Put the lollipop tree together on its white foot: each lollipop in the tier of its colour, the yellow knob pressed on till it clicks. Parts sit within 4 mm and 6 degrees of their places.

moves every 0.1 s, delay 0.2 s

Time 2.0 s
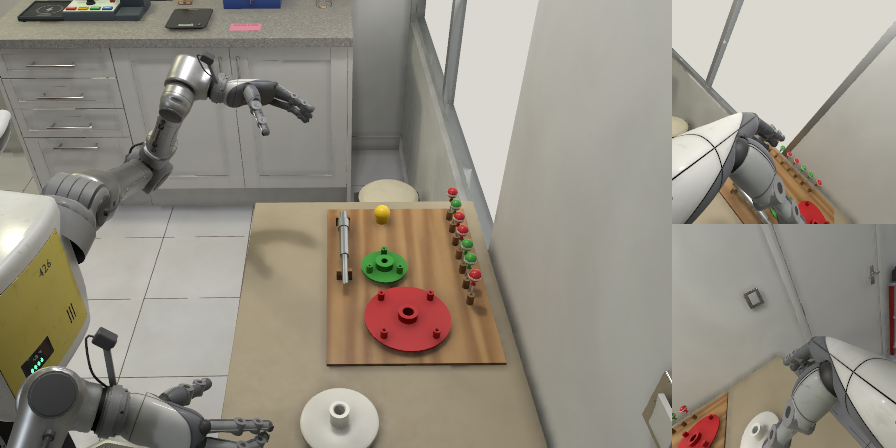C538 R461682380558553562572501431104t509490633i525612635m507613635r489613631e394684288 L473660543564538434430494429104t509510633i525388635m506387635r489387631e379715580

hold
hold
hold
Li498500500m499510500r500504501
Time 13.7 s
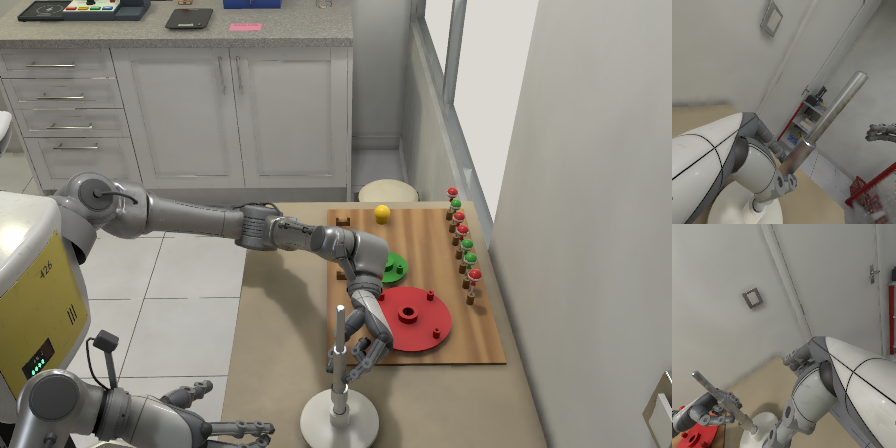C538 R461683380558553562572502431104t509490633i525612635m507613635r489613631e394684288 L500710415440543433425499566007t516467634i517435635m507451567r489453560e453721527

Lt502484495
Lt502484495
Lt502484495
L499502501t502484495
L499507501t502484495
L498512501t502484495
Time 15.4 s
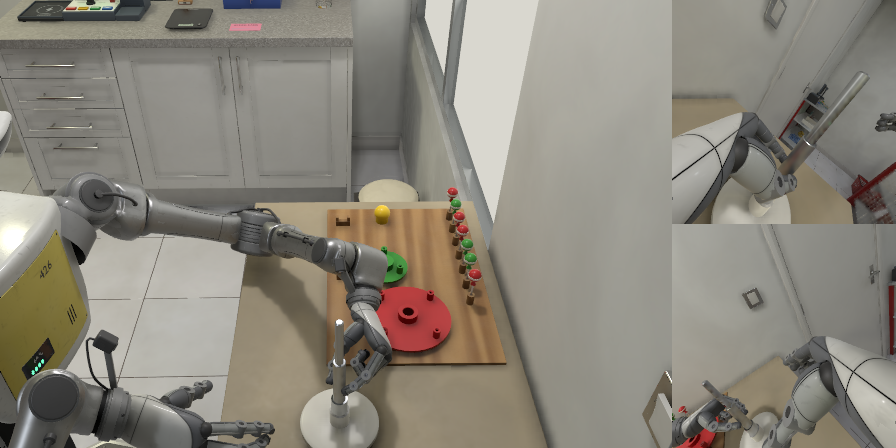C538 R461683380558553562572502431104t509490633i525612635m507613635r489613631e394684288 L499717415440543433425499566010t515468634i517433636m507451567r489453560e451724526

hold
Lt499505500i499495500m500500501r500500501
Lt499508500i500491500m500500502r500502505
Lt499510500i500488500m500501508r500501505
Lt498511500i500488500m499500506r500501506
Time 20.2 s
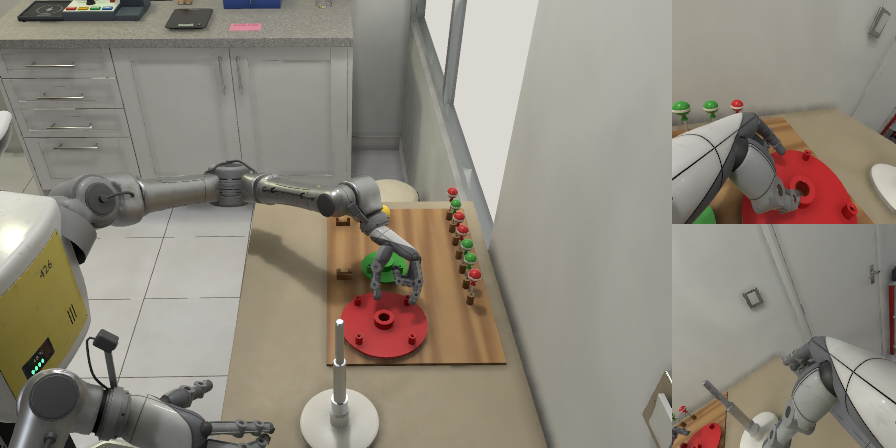C538 R461683380558553562572502431104t509490633i525612635m507613635r489613631e394684288 L527729478485571431402500522036t513485634i516414636m507453580r489456571e432713559

hold
hold
hold
L498506495
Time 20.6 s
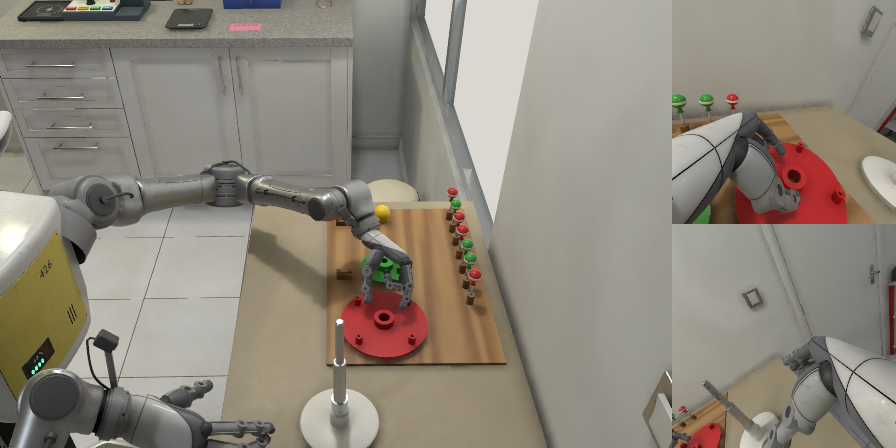C538 R461683380558553562572502431104t509490633i525612635m507613635r489613631e394684288 L524730478484571431403500522036t513485634i516414636m507453580r489456571e430714560

L497513490500501500500
L496518488
L497516489
L497510493
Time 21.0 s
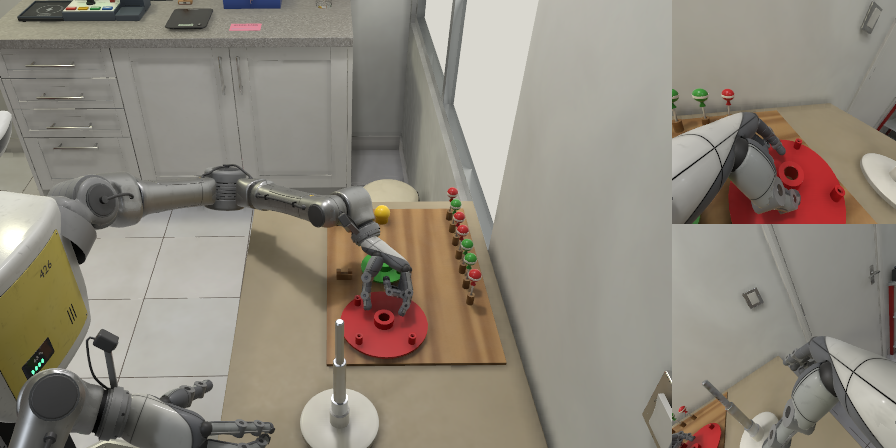C538 R461683380558553562572502431104t509490633i525612635m507613635r489613631e394684288 L524735474483570431403500523036t513485634i516414636m507453580r489456571e430717558

hold
hold
hold
Lt500499500i500502500
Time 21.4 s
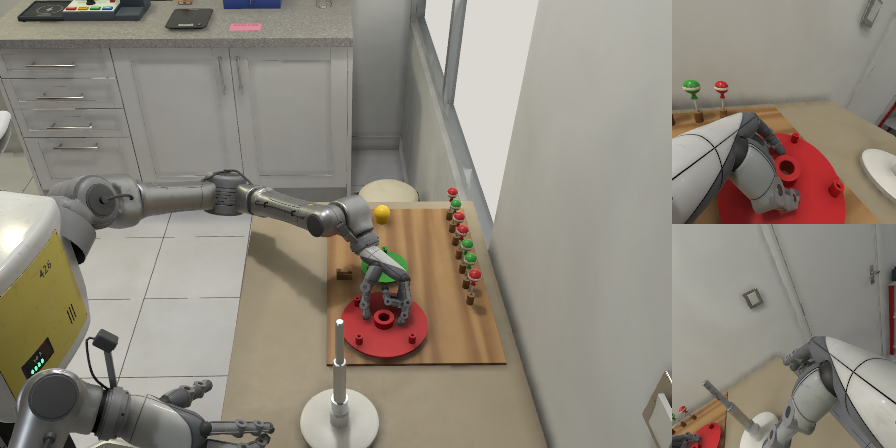C538 R461683380558553562572502431104t509490633i525612635m507613635r489613631e394684288 L523737473483571431403500523035t513485634i516414636m507453580r489456571e430718557

Lt501497500i500505500
Li500505500
Lt501497500i500505500
Lt501497500i500506500
Lt501496500i500506500
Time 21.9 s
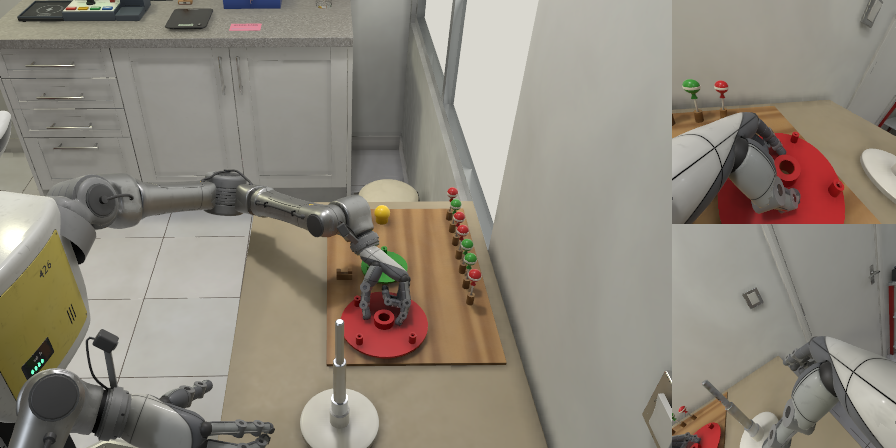C538 R461683380558553562572502431104t509490633i525612635m507613635r489613631e394684288 L523738473483571431403500523032t513484634i516418636m507453580r489456571e430718557

Li500502500
Lt501495500i500500499
hold
Lt501495500
Lt501495500i500499500
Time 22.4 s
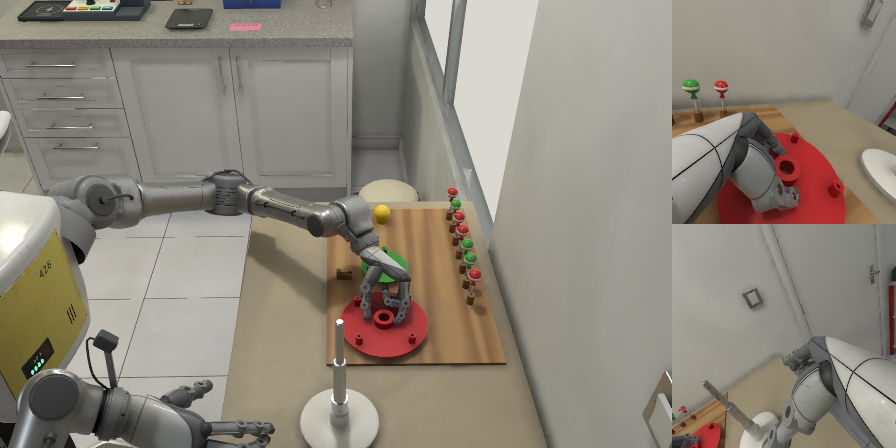C538 R461683380558553562572502431104t509490633i525612635m507613635r489613631e394684288 L523738473483571431403500523027t513480634i517421635m507453580r489456571e430718557

Lt501495500
Lt501495500
Lt501495500i500499500
Lt501495500
Lt501495500
Lt501495500
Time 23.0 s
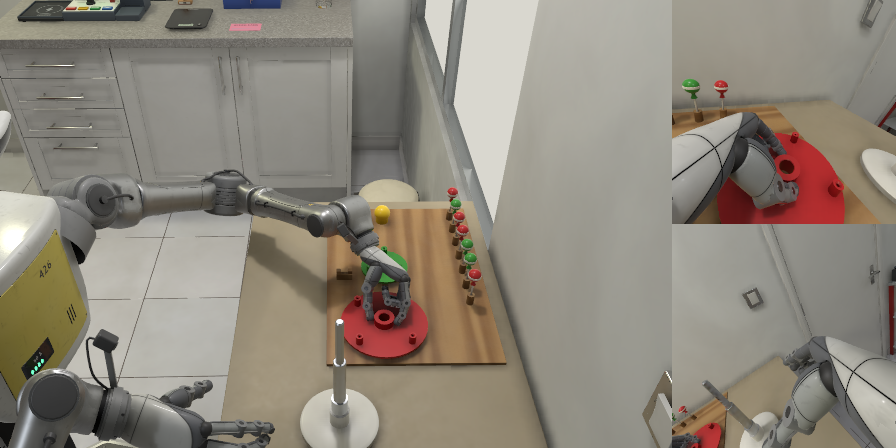C538 R461683380558553562572502431104t509490633i525612635m507613635r489613631e394684288 L523738473483570431403500523023t514476634i517419635m507453580r489456571e430718557

Lt501495500i500499500
Lt500493498i500506499m500500499r500500499
Lt501487497i501514498m500500497r500500497
L499499500t501482495i502521496m500500496
L499491500t501483495r500500497
L499481499t501481495i502520496m500500497r500500497
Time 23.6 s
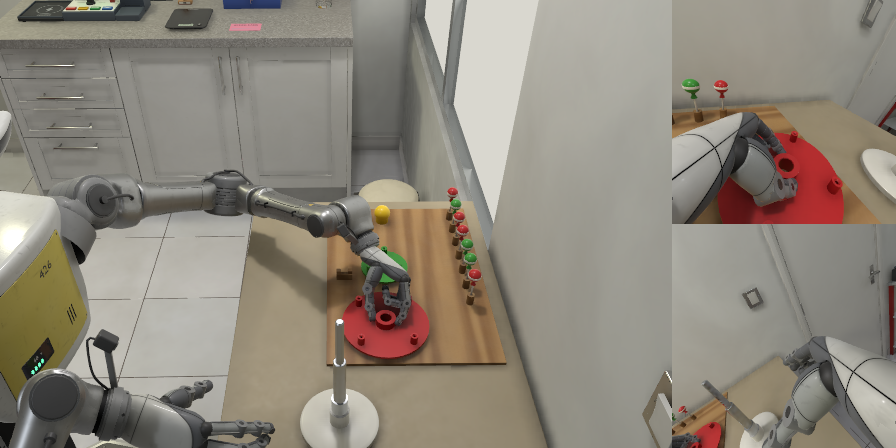C538 R461683380558553562572502431104t509490633i525612635m507613635r489613631e394684288 L523738473483570431403500523019t515472634i516420635m507453577r489456569e430718557

L497465496500498500500t501483495i502517496m500500497r500500497
L495454492501496500500t500489497i501511498m500500497r500500497
L492450486501495500500t501487497i502513498m500500497r500499497
L490449481500493500500t501484496i502515497m500500497r500499497
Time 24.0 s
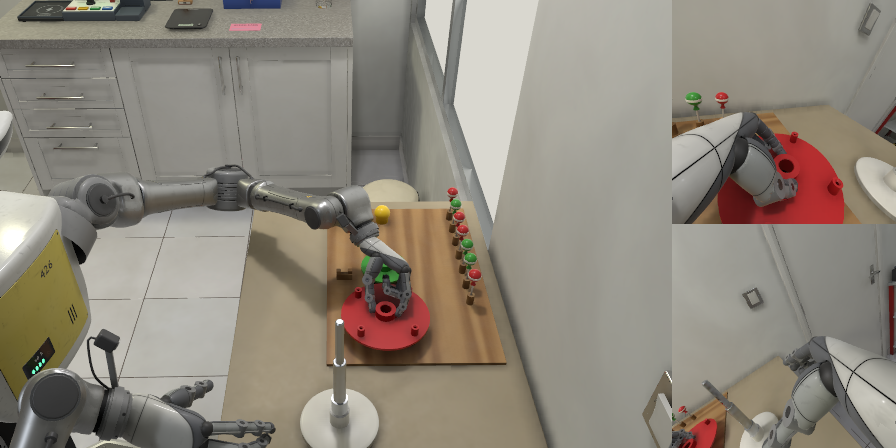C538 R462683380558553562572502431104t509490633i525612635m507613635r489613631e394684288 L522725471485571431402499520019t515472634i516421635m507453573r489456565e432713559

L489449478499492500500t501482495i502517496m500500497r500499497
L488449478500492500500t501480495i502519496m500500497r500499498
L488449478500492500500t501480495m500499498r500499498
L489449479500492499500t501481495m500499498r500498499
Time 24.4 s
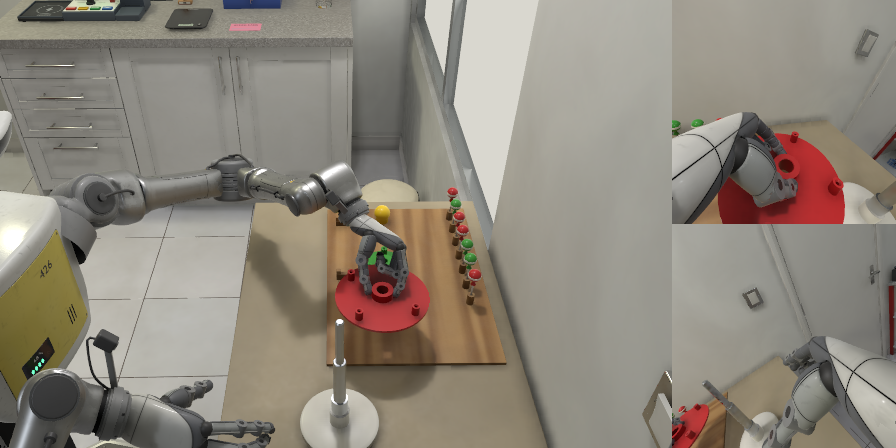C538 R461683380558553562572502431104t509490633i525612635m507613635r489613631e394684288 L519704462493571430400499509019t515472634i516421635m507453569r489455561e438706557

L489449479499492499500t501481495m500499499
L489449478499492500500t501481495
L488449477500492500500t501481495
L487450475500492500500t501481495
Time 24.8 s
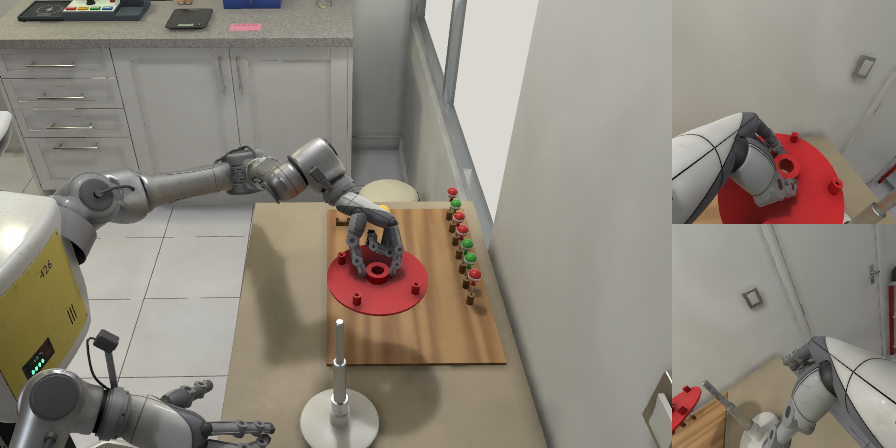C538 R461683380558553562572502431104t509490633i525612635m507613635r489613631e394684288 L515683453502571429400500497019t515472634i516421635m507452568r489453560e447697552

L484456469500491500500t501481495
L482464463500491500500t500481495
L479475457500491500500t500481495
L477486453500491500500t500481495
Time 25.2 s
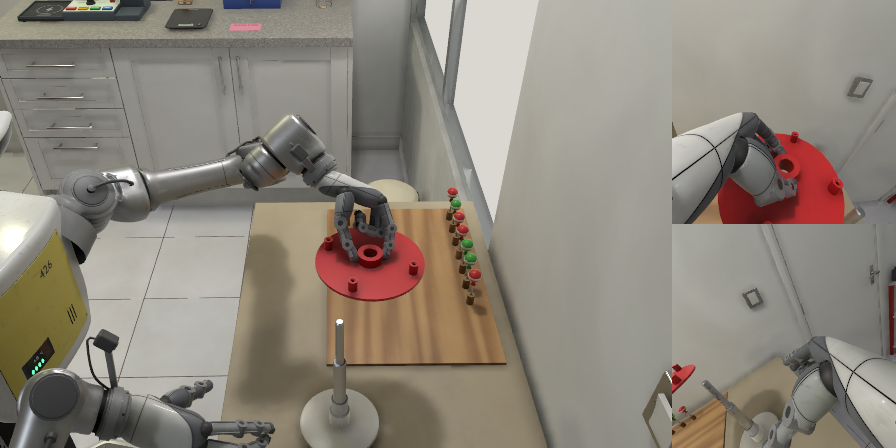C538 R461683380558553562572502431104t509490633i525612635m507613635r489613631e394684288 L509665441511571430401500484019t515472634i516421635m507452568r489453560e459685539

L476493450500492500500t500481494i502520495
L478498453500493500500t500481494
L484508467500495500500t500481495
L490516482500497500500t501481495
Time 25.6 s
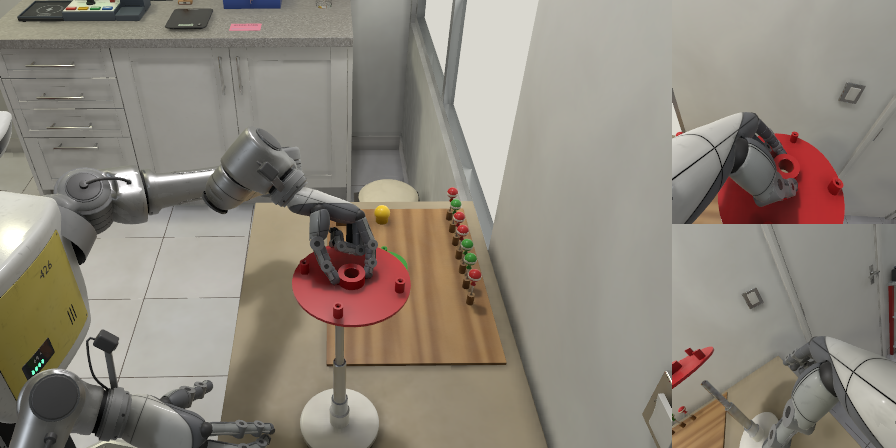C538 R461683379558553562572502431104t509490633i525612635m507613635r489613631e394684288 L500662420520571432404500471019t515472634i516421635m507452568r489453560e469679519

L495515494t501481495
L498509500t501481495
Lt500481495
Lt500481495
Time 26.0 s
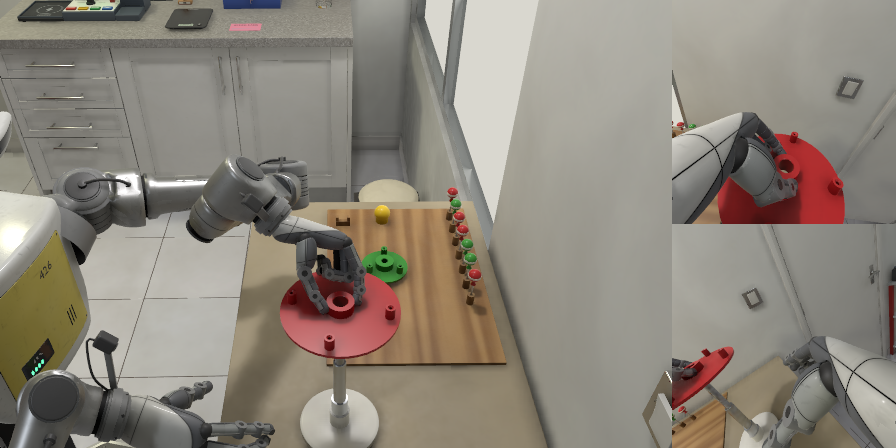C538 R461683380558553562572502431104t509490633i525612635m507613635r489613631e394684288 L498667415522571433405500469019t515472634i516421635m507452568r489453560e470682514

L499499501t500481495
Lt500481495
Lt500481495
Lt500481495
L499499502t500481495
L499499503t500481495
Lt500481495
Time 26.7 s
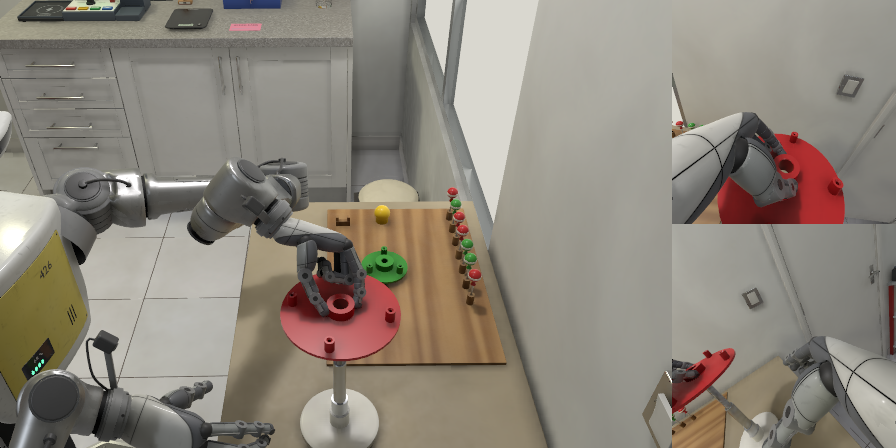C538 R461683380558553562572502431104t509490633i525612635m507613635r489613631e394684288 L498668415522571433405499469019t515472634i516421635m507452568r489453560e470682514

Lt500481495
Lt500481495
Lt500481495
L498503501500499499500t499481495e499500503
L497511500t499481495e499507502
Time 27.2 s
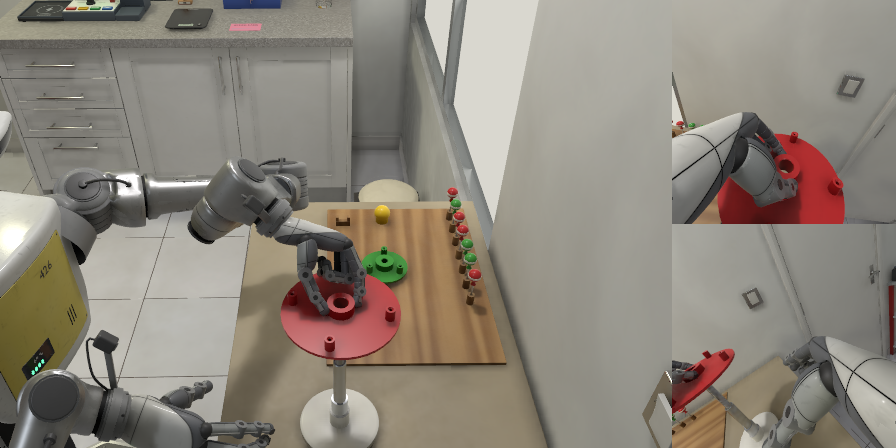C538 R461683380558553562572502431104t509490633i525612635m507613635r489613631e394684288 L498668416522571433405499469019t515472634i516421635m507452568r489453560e470683514

L497520500500500499500t499481495e497514504
L498529500t499481495
L499535501t499481495
L499543501t499481495
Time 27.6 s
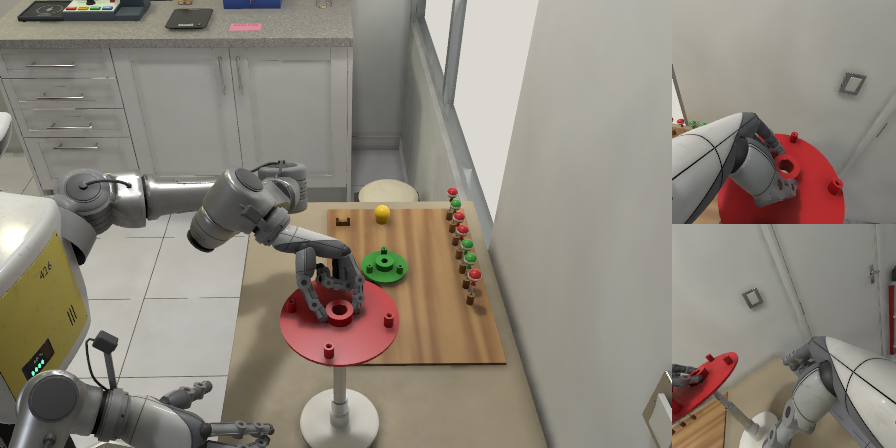C538 R461682379558553562572502431104t509490633i525612635m507613635r489613631e394684288 L498674415523571433405501468019t515472634i516421635m507452568r489453560e469687516

L499540501t499481495
L498531501t499481495
L498523501t499481495e494515505
L499520501t499481495e495511505
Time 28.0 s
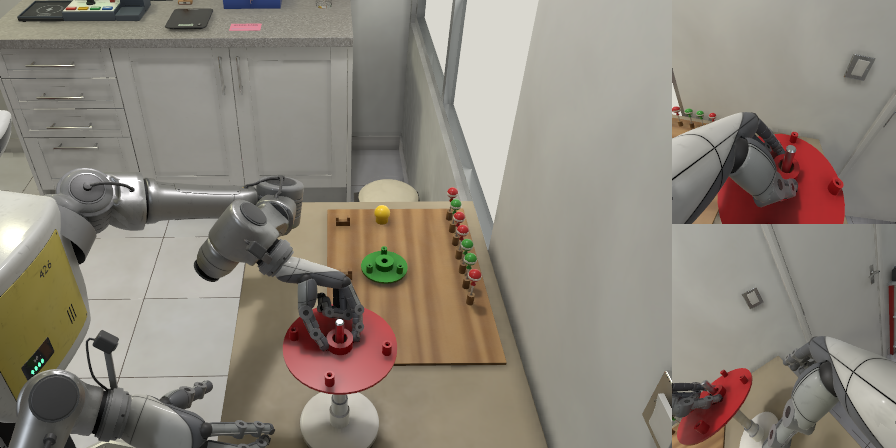C538 R461683380558553562572502431104t509490633i525612635m507613635r489613631e394684288 L498693415523571433405501468019t515472634i516421635m507452568r489453560e465700519

L499524501t499481495e494514505
L499533501t499481495e490522506
L499539501t499481495e488525506
L499539501t498481495
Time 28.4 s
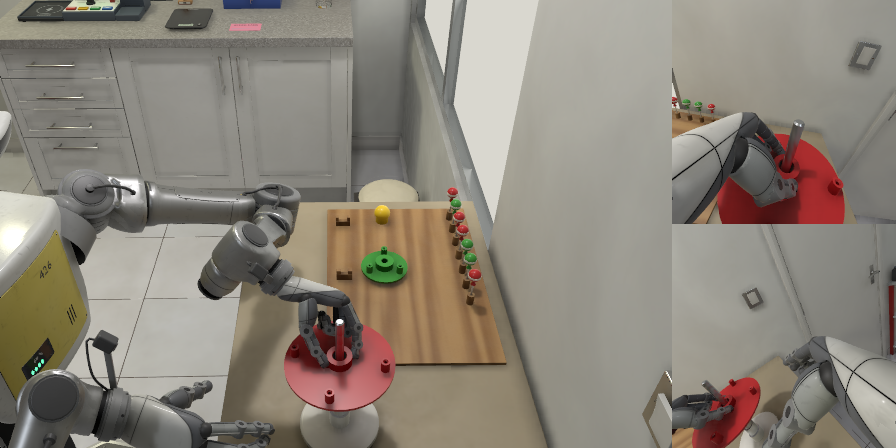C538 R461683380558553562572502431104t509490633i525612635m507613635r489613631e394684288 L498702415523571433405501468019t515472634i516421635m507452568r489453560e462706521

L499533501t498481495
L499524501t498481495
L498514501t498481495
L499506501t498481495
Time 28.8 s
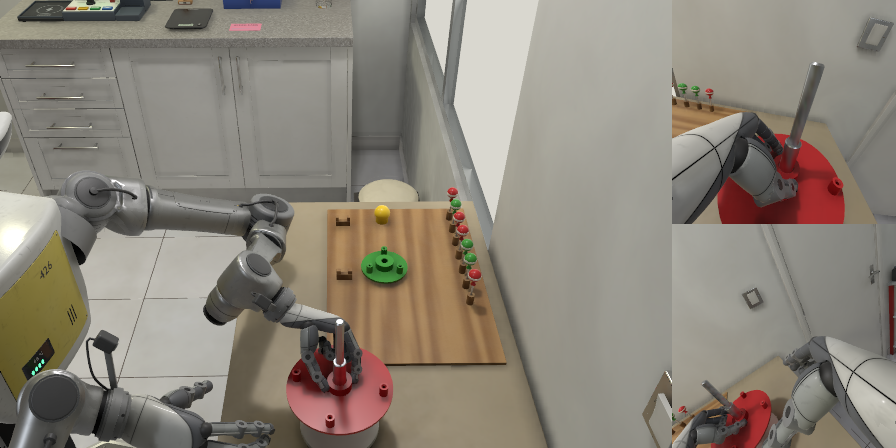C538 R461683380558553562572502431104t509490633i525612635m507613635r489613631e394684288 L498717415523571433405501468020t515472634i516421635m507452568r489453560e458716523

Lt498481495
Lt498481495
Lt498481495
Lt499490498i502510498
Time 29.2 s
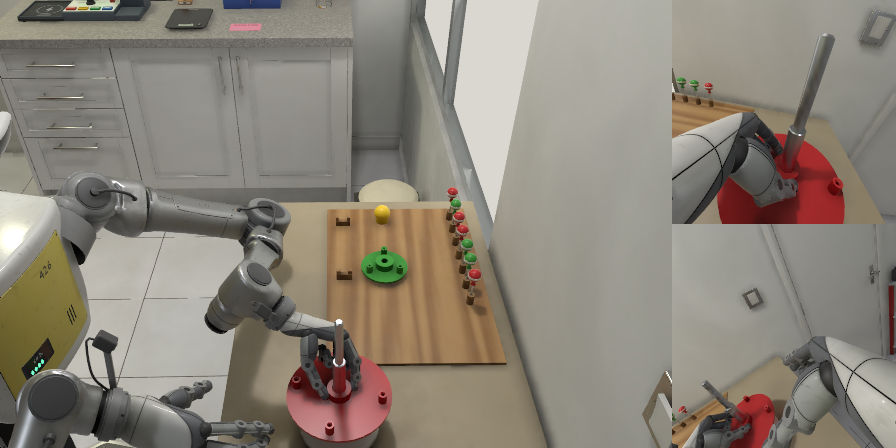C538 R461683380558553562572502431104t509490633i525612635m507613635r489613631e394684288 L498720415523571433405501469020t515472634i516421635m507452568r489453560e457717524

Lt500499500i500500501
Lt500501500i500499500
hold
Lt500501500i500500499
Lt500501500i500499500
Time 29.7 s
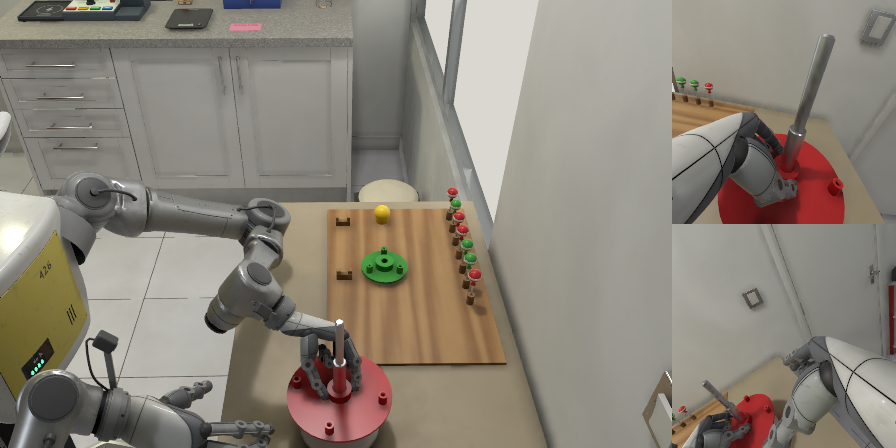C538 R461683380558553562572502431104t509490633i525612635m507613635r489613631e394684288 L498720415523571433405501468022t515474634i516419635m507452568r489453560e457717524

Lt499505500i500495500m500500501
Lt498513499i500492500m500501506r500502505
Lt498514499i500494500m500502508
Lt498512499m500501508r500501506
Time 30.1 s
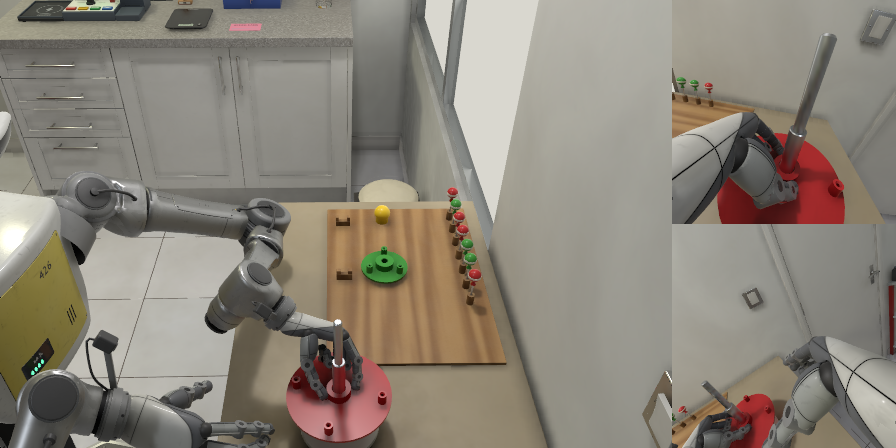C538 R461683380558553562572502431104t509490633i525612635m507613635r489613631e394684288 L498720415523571433405501468029t514479634i516415635m507452570r489454562e457717524

Lt499508500i500498500m500500506r500501506
hold
L498495503t500501501i500500501m500500503r500501504
L496487508t500494501i500506500m500500501r500501501e502489506
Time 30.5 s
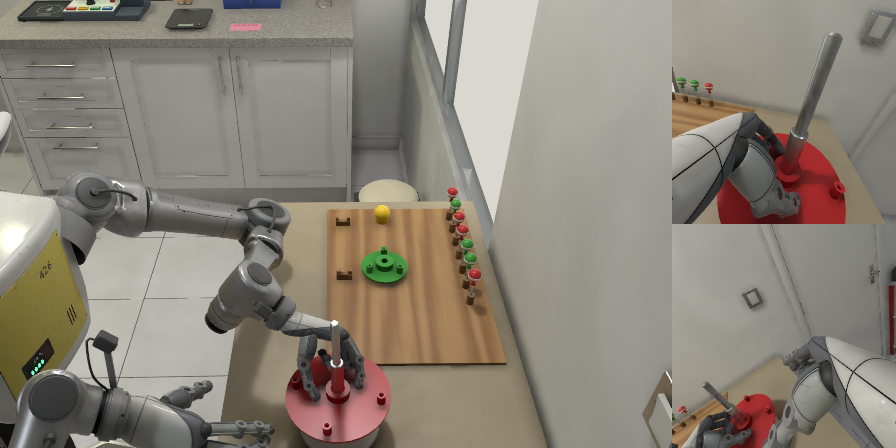C538 R461683380558553562572502431104t509490633i525612635m507613635r489613631e394684288 L498720415523571433405501468041t512490633i516412635m507453579r489456570e457717524

L494477514t501484500i501514499m500500497r500500498
L493468520t502478498i502519497r500500497
L500469527501500499500t499504500i499495500m500500501r500500501
L513477534503499497500t499507500i499490501e494479530
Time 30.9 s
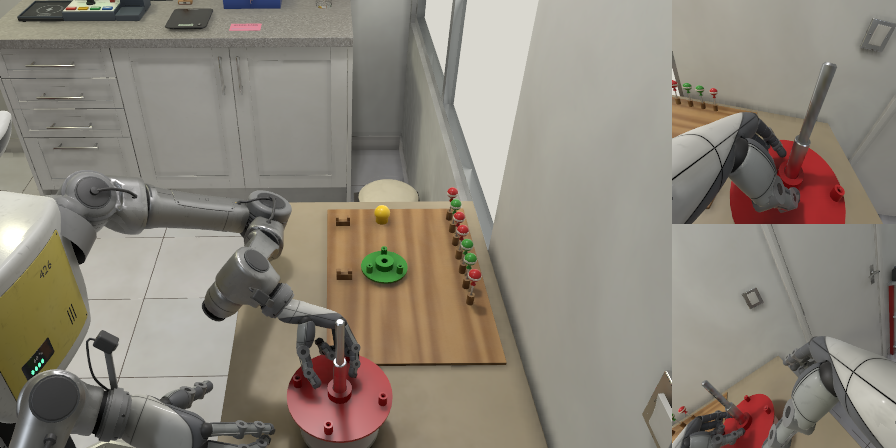C538 R461683380558553562572502431104t509490633i525612635m507613635r489613631e394684288 L496712421523571433405501468020t514476634i518425634m507453577r489456569e458711528

L525488538504499495500t499508501e489480533
L532495540504499494500t500504500i500496500e484486534
L534498540504498493500e483490530
L534499540505498493500e483491527
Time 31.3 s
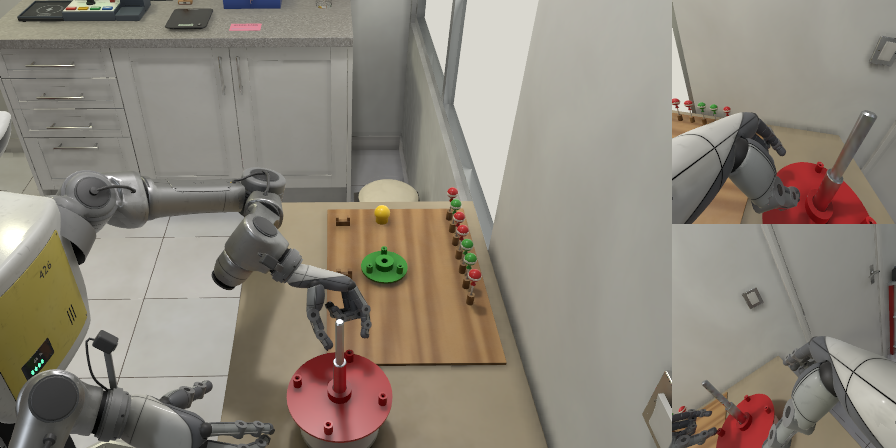C538 R461683380558553562572502431104t509490633i525612635m507613635r489613631e394684288 L506705436528572437406508467033t513483634i516415635m507453580r489456571e453703541

L534499539505498493500e484491524
L534499539504498493500e485492521
L533500539504498493500e486494518
L534499539504498493500e487494516
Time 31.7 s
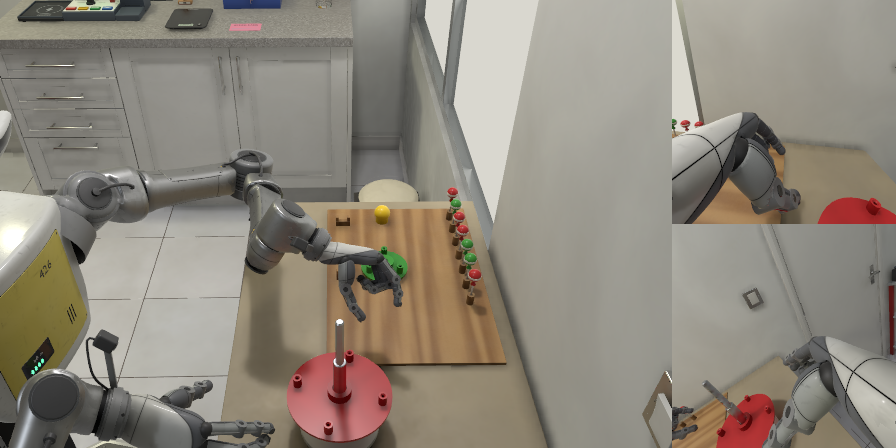C538 R461683380558553562572502431104t509490633i525612635m507613635r489613631e394684288 L521705453537573443408519466035t513485634i516414635m507453580r489456571e446699552

L534499539504498493500
L534500539504498493500
L533500538505498493500
L534499538505498493500e495498505
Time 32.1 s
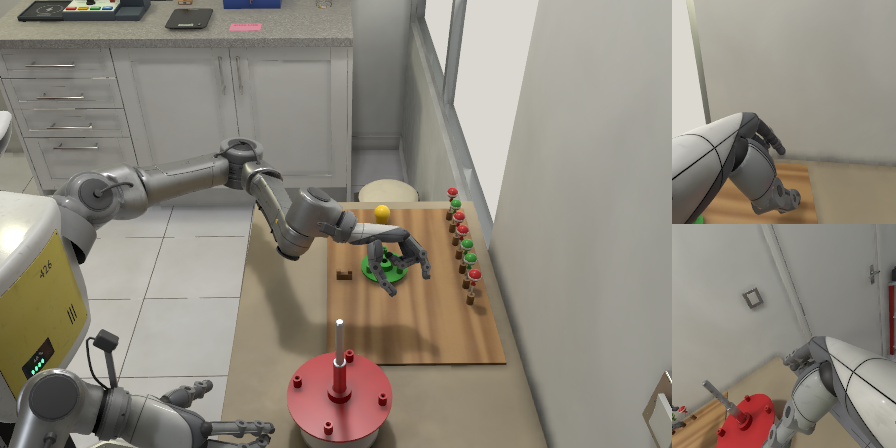C538 R461683380558553562572502431104t509490633i525612635m507613635r489613631e394684288 L536706470545573448411530466035t513485634i516414635m507453580r489456571e441696559

L534500538504498493500e497499503
L534500539504498493500e498503501
L534506533505498492500e503511494
L535516523505498492500
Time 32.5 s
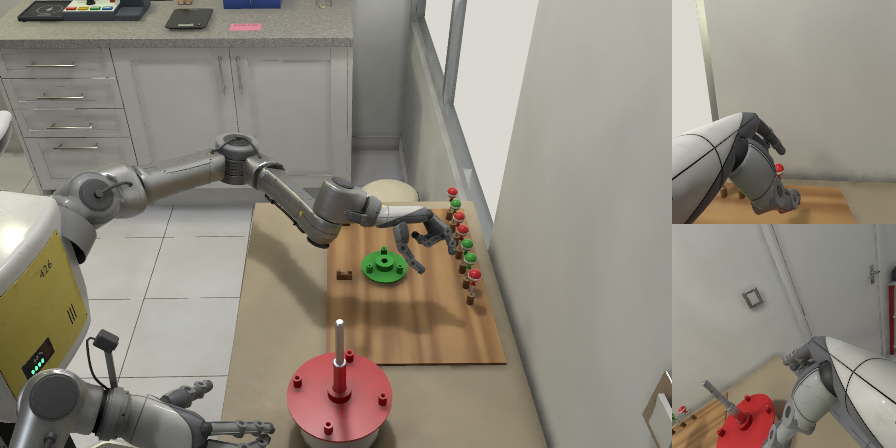C538 R461683380558553562572502431104t509490633i525612635m507613635r489613631e394684288 L552706487553572454415541466035t513485634i516414635m507453580r489456571e439695561

L531523511504498493500
L522523500503498494500
L511517495502498496500
L503507495501499498500
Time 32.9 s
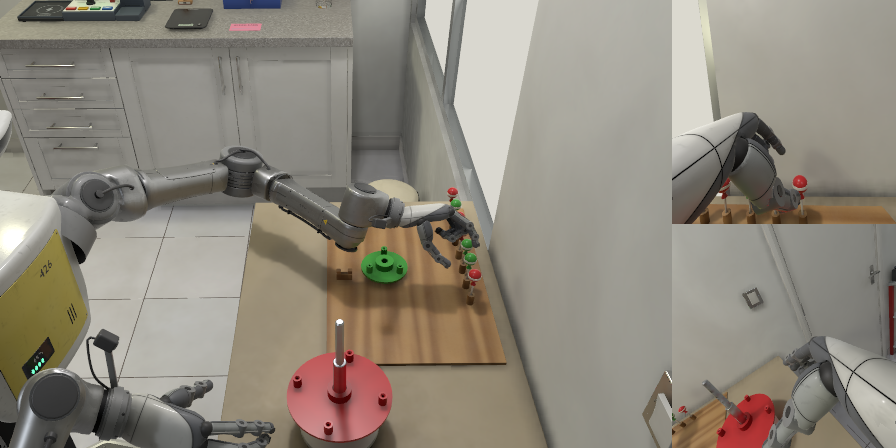C538 R462683380558553562572502431104t509490633i525612635m507613635r489613631e394684288 L565714493560569460420551468036t513485634i516414635m507453580r489456571e442704555

L499500498
hold
hold
hold
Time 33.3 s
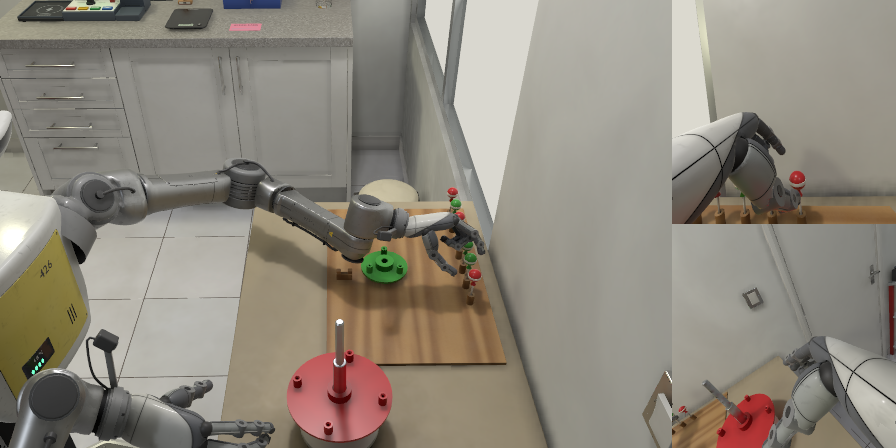C538 R461683380558553562572502431104t509490633i525612635m507613635r489613631e394684288 L566716492562569461421552467036t513485634i516414635m507453580r489456571e442707553

L499499499
L499498498
hold
hold
hold
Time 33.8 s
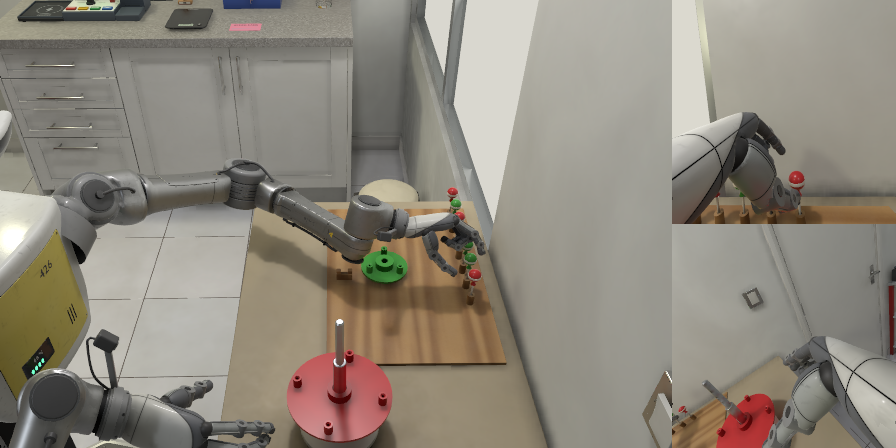C538 R461683380558553562572502431104t509490633i525612635m507613635r489613631e394684288 L567716492562568461421552467036t513485634i516414635m507453580r489456571e443707552

L501502498t501496500i500503500
L503505496t501494500i500505500
L504507496500500499500
L504507496i500504500
L504508496t500498500i499504500
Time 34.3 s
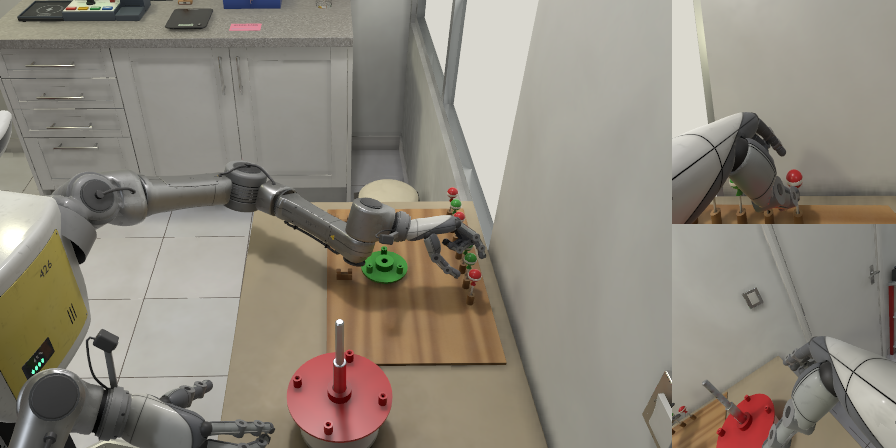C538 R461683380558553562572502431104t509490633i525612635m507613635r489613631e394684288 L568718491562568461421553467028t514480634i517418635m507453580r489456571e443709550

L504507496
L504507496t501497500i500503500
L504506497t500498500e505503493
L502504498t500492499i501509499m500500498r500500498
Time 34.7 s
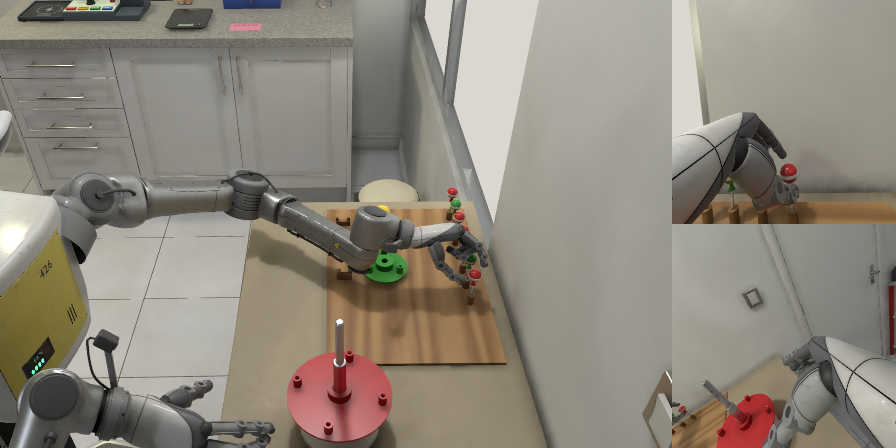C538 R461683380558553562572502431104t509490633i525612635m507613635r489613631e394684288 L570722489562568461422553467024t514478634i516421635m507453580r489456571e444712547

Lt500499500i500501500m500500501r500500501
Lt500496500i500504500m500500501r500500501
Lt500502501i500496501
hold
hold
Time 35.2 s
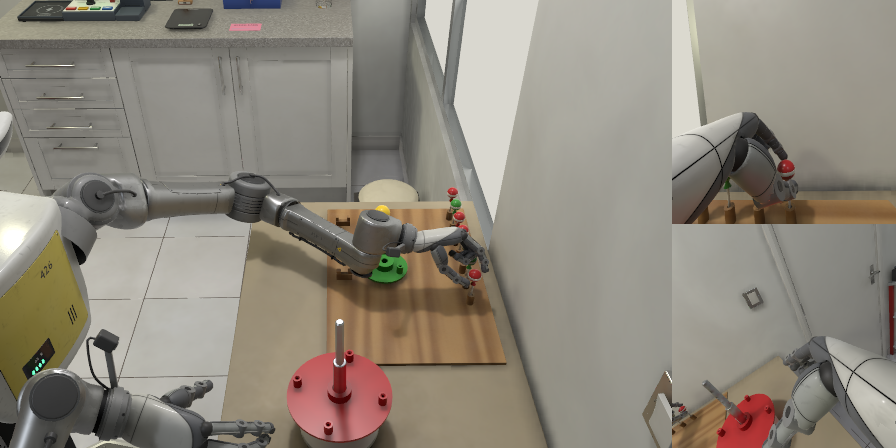C538 R461683380558553562572502431104t509490633i525612635m507613635r489613631e394684288 L571723489562568461422553467018t515473634i517425635m507453580r489456572e445713547

Lt501496500i500505500
Lt501494500i499506500
Lt501494500i499506500
Lt501495500i500506500
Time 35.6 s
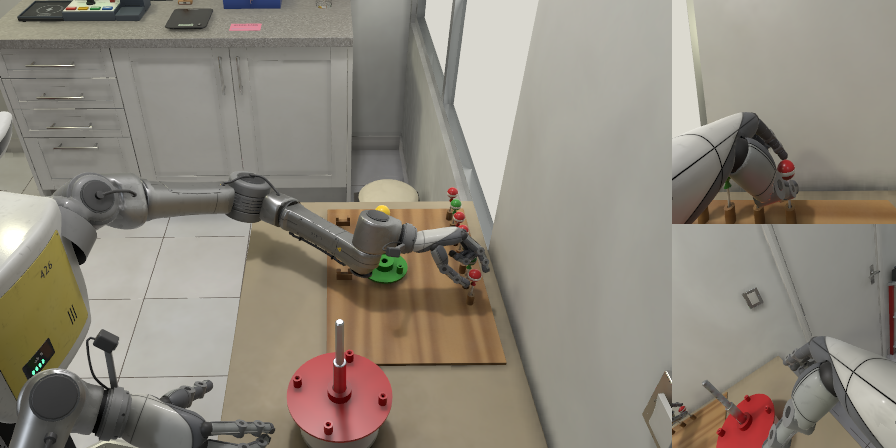C538 R461683380558553562572502431104t509490633i525612635m507613635r489613631e394684288 L571723489562568461422553467015t515471634i517427636m507453580r489456572e445713547

Lt501496500i501507500
Lt500497499i501505499
Lt500491497i501510496m500500498r500500498
Lt501485495i502515494m500500496r500500497
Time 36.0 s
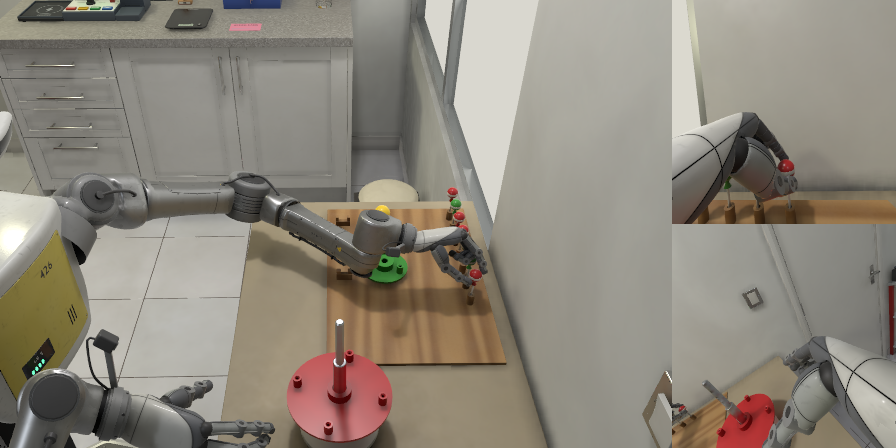C538 R461683380558553562572502431104t509490633i525612635m507613635r489613631e394684288 L571723489562568461422553467011t515469635i517430636m507453580r489456572e445713547

L499494500t501483495i502515495r500500497
L499485500t501484495m500500497r500500497
L498473499t501484495m500500497r500500497
L496462498500501500500t501484496m500500497r500500497
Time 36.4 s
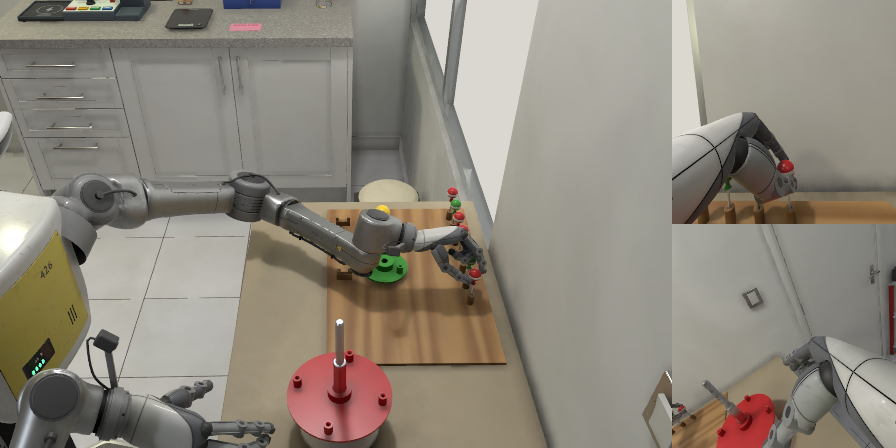C538 R461683380558553562572502431104t509490633i525612635m507613635r489613631e394684288 L571721489562568461422553467009t515468634i516432635m507453576r489456568e445711547

L487462491500504500500t501484496m500500497r500500497
L472471479500508500500t501484496m500500497r500499497e496479514
L461481470500511500500t501484496m500500497r500499497e492485515
L457484466500512500500t501484495m500500497r500499497e491488514
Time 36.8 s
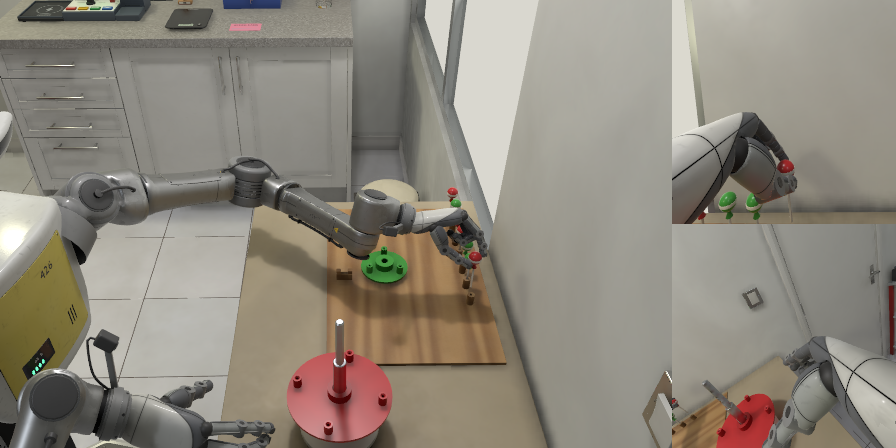C538 R461683380558553562572502431104t509490633i525612635m507613635r489613631e394684288 L566707484560568457420553472009t515468634i516432635m507453572r489456564e445702552

L456486466500513500500t501484495m500500497r500499498e493487512
L457486466500514500500t501484495m500499498
L456486465500514501500t501484495m500499498r500498499
L456486465500513501500t501484496m500499499
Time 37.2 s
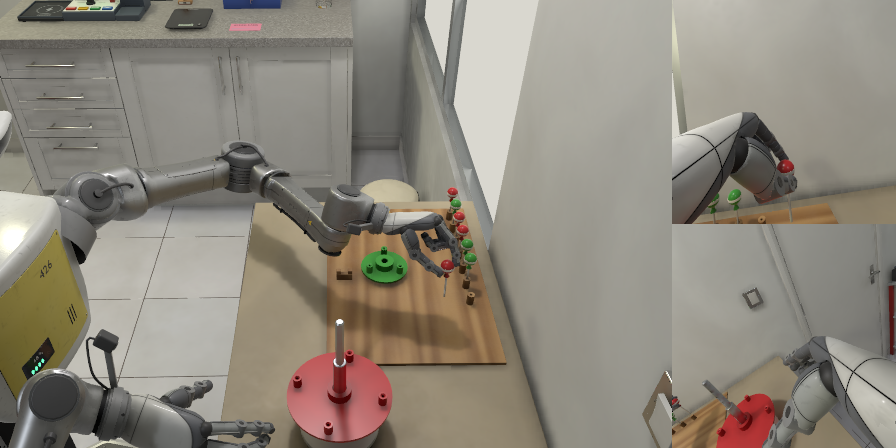C538 R461683380558553562572502431104t509490633i525612635m507613635r489613631e394684288 L547701470552568448416553487010t516468634i516432635m507452569r489455561e442697558

L456486465500513500500t501484496
L456487465499514500500t501484495
L456486465499514500500t501484495e502488501
L457486465500513500500t501484495
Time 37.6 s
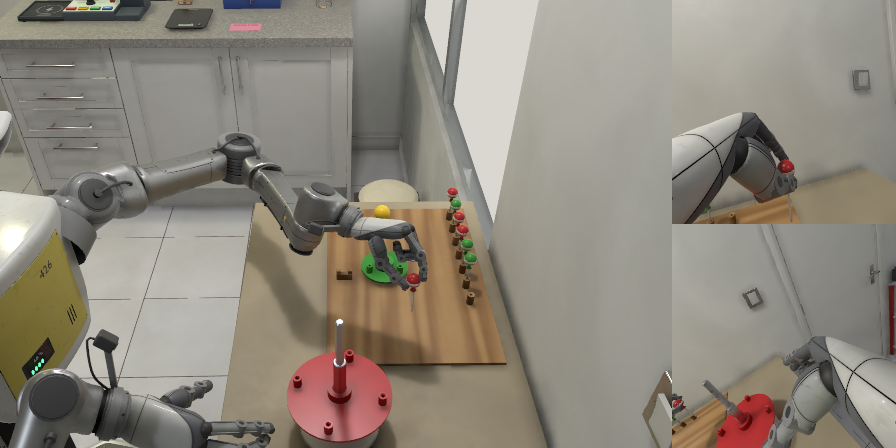C538 R461683380558553562572502431104t509490633i525612635m507613635r489613631e394684288 L529695454541568439415553502010t515468634i516432635m507452568r489453560e440693560

L457486465500513501500t501484495
L457486466500513501500t501484495
L464493471500512500500t501484495
L474504479500509500500t501484495
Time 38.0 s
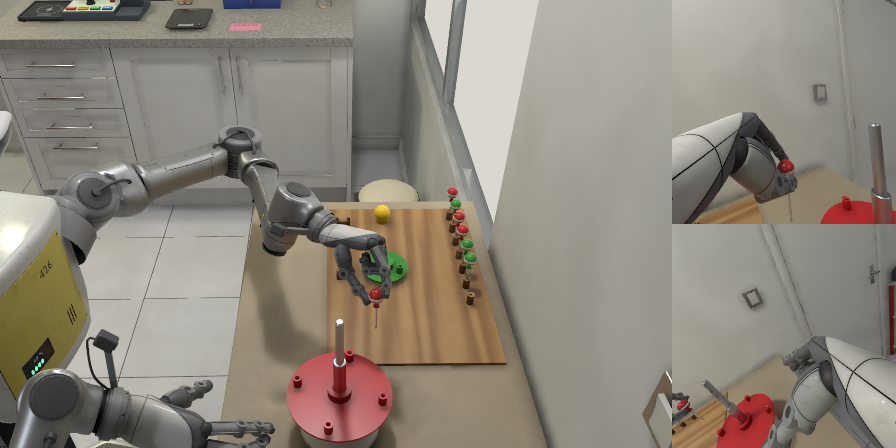C538 R461683380558553562572502431104t509490633i525612635m507613635r489613631e394684288 L510690440529568433417553518010t516468634i516432635m507452568r489453560e442689559

L485511489t501484495
L494511496t501484495
L498506499499501500500t501484495
L499502500t501484495
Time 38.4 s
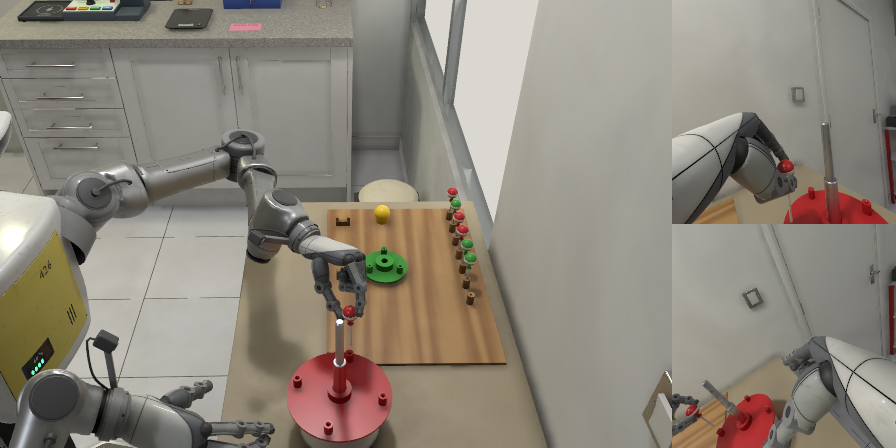C538 R461683380558553562572502431104t509490633i525612635m507613635r489613631e394684288 L503693434524568431419553524010t516468634i516432635m507452568r489453560e443692557

Lt501484495
Lt501484495
Lt501484495
Lt501484495
Lt501484495
L499499501t501484495
Lt501484495
Lt501484495
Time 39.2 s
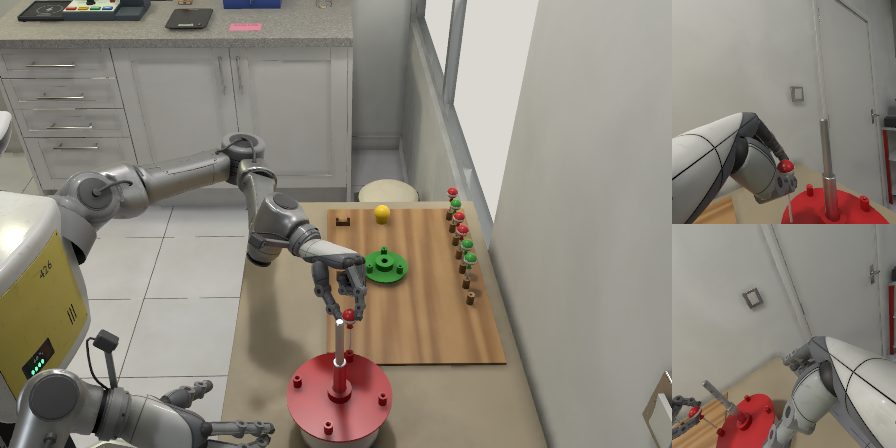C538 R461683380558553562572502431104t509490633i525612635m507613635r489613631e394684288 L503694434523568430419553524010t516468634i516432635m507452568r489453560e443693557

Lt501484495
Lt501484495
L499500500t501484495
L499505500502500501500t501484495i502514496
L499509500t501484495
L499510500501500501500t501484496
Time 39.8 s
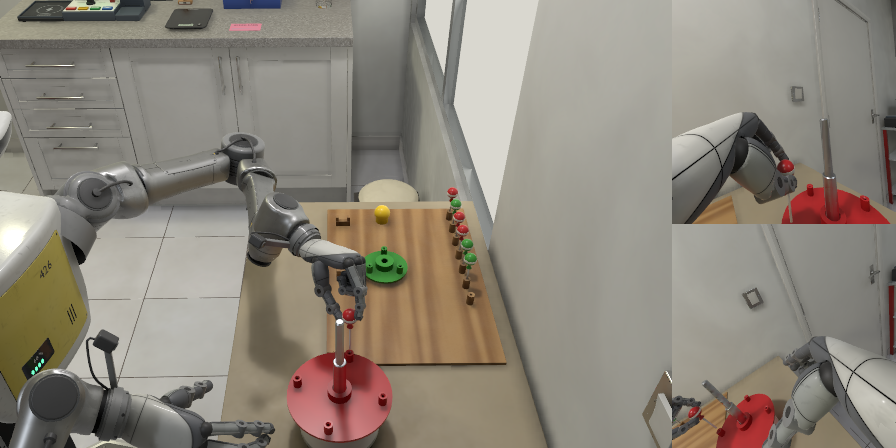C538 R461683380558553562572502431104t509490633i525612635m507613635r489613631e394684288 L503695434523569431418552525010t516468634i516432635m507452568r489453560e443693557

L499511500t501485496e500505498
L499512500t501485496
L498512500t501484495
L498508500t501484495
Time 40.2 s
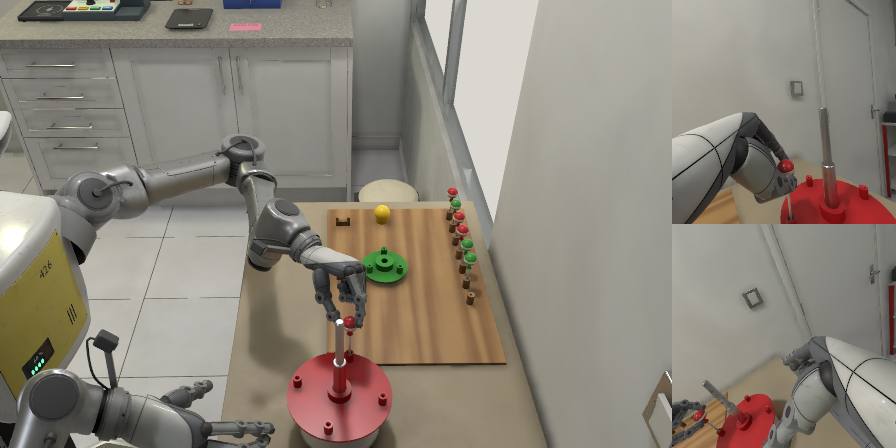C538 R461683380558553562572502431104t509490633i525612635m507613635r489613631e394684288 L503700434522569431418551525010t516468634i516431635m507452568r489453560e443695557

Lt501484495
Lt501485495
Lt501485495
Lt501488497i502511497
Lt500496499i500504499
